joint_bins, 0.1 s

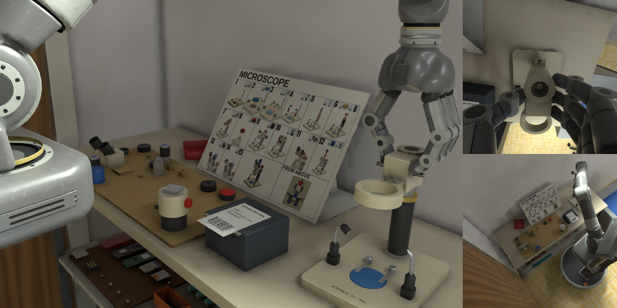R joints 9 42 -39 83 3 76 19, 570 -360 217, -3 -4 -100, -1 -100 4, 38, tips 0 -33 175, 30 27 178, 0 28 178, -30 27 178. Torso joints 732. Base. Camera -162 -633 473, 70 63 -34, 67 -74 1

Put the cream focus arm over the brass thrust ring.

128 128 128 128 129 127 128 38 128 128 128 128 128 128 128 128 128 128 128 128 128 128 128 128
